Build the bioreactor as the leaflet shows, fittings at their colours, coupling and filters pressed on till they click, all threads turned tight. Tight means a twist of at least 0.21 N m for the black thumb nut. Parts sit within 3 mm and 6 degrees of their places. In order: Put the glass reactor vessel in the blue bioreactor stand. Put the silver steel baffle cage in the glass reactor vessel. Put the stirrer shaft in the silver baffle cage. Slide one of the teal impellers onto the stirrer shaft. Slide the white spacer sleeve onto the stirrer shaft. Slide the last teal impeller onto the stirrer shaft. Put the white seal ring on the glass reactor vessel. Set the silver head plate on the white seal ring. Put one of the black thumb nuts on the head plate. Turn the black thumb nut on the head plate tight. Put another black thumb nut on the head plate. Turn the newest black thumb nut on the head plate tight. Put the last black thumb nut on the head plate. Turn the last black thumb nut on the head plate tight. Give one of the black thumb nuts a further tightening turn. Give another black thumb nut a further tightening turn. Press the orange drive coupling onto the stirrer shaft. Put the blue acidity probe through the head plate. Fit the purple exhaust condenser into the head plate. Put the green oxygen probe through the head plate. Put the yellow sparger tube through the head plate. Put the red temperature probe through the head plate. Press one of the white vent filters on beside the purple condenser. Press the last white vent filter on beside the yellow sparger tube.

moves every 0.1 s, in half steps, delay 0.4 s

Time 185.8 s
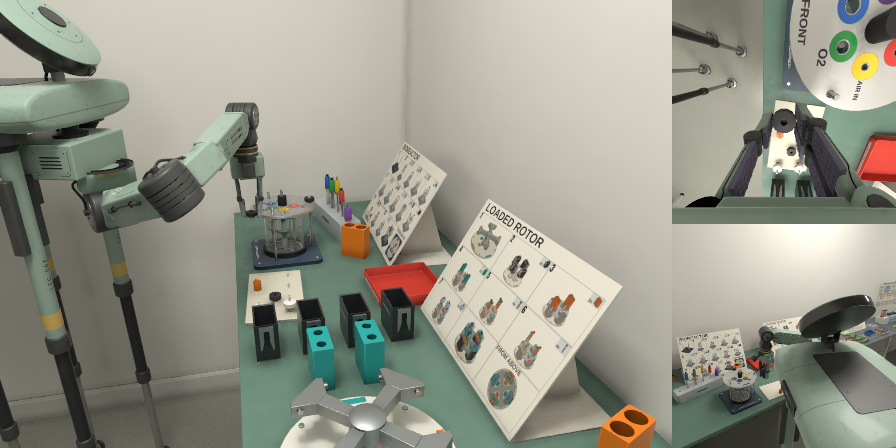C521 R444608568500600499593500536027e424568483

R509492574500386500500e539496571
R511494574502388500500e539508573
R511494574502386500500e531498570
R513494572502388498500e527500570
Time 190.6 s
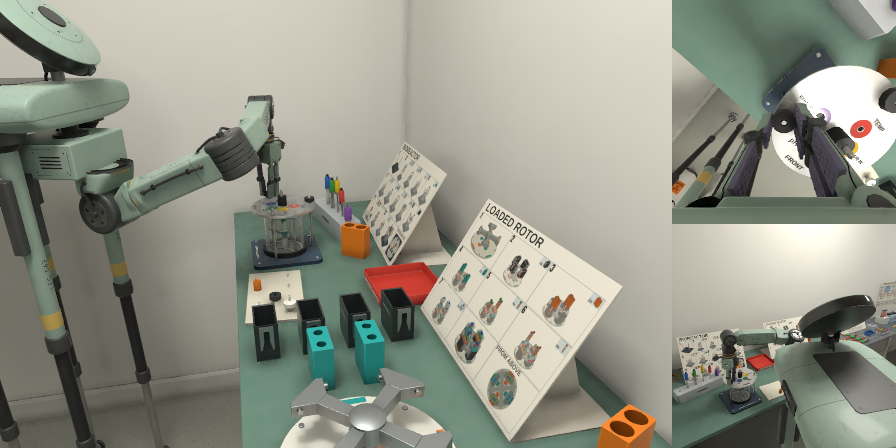C521 R450611613500600500578500437027e445562524

R502502500500620498500e502506500
R502502500500618500500e500500500
R502502500500618500500e500498500
R502502500500620498500
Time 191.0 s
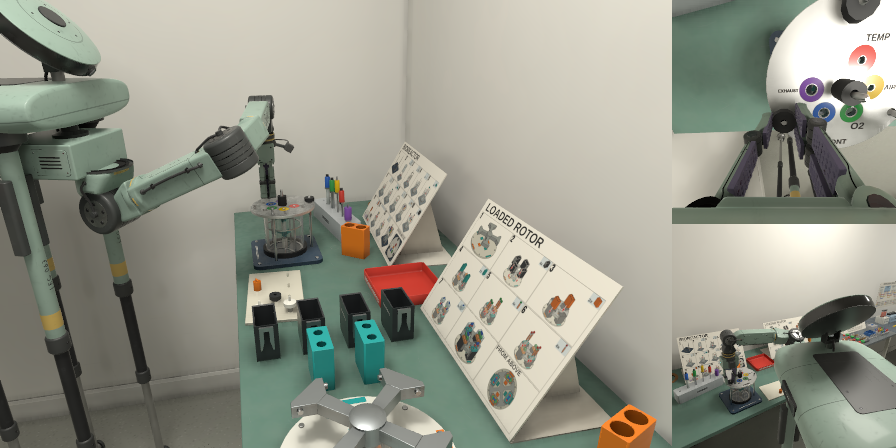C521 R450611613500600500504500400027e444561524

R502502500500612500500e484468498
R502502500500574500500
hold
hold
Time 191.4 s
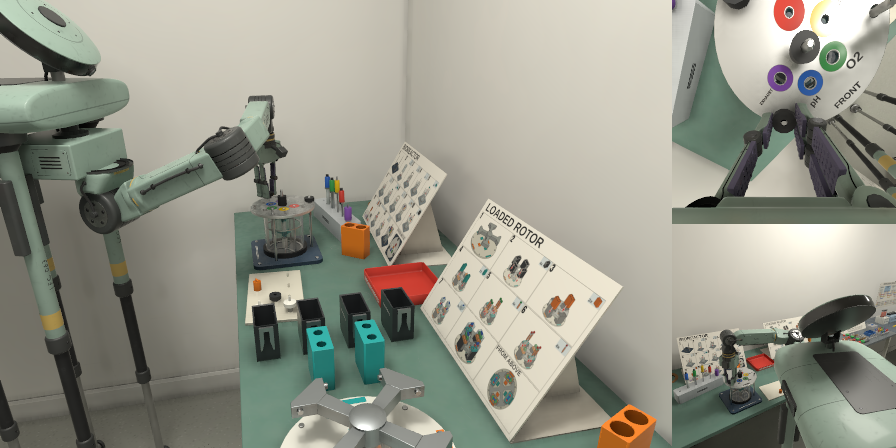C521 R450611613500600500427500431027e445561524

hold
R500500500500452498510
R500500500500404498500e520540504
R500500500500380500500
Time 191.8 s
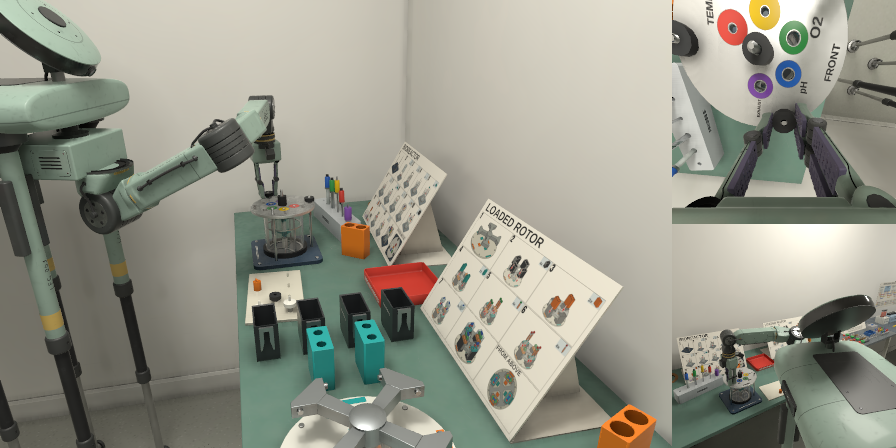C521 R450611613500600500405500468027e442557524

R500500500500376500500
R500500500500378500500
R500500500500380500500
R500502500500378500500e506516504
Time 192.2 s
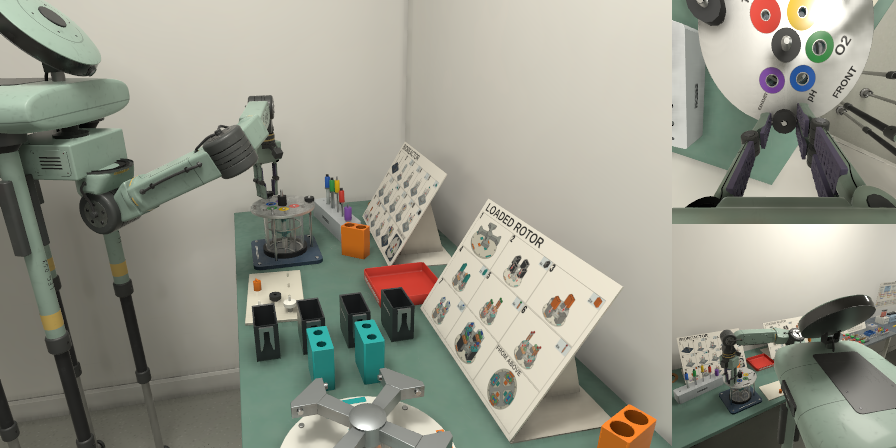C521 R450611613500600500428500431035e444560524

R500502500500378500500
R500500500500380500500e500500500
R500500502500378500500e500500500
R500500500500380498500e496490498
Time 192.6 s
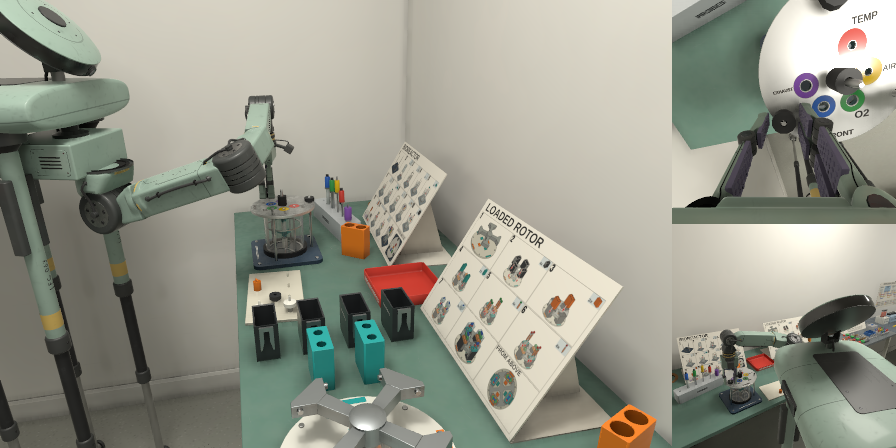C521 R450611613500600500508500400037e448569525

R500500500500376500500e500500500
R500500500500380500500e502504502
R500500500500378500500e500500500
R500500500500378500500e498496498
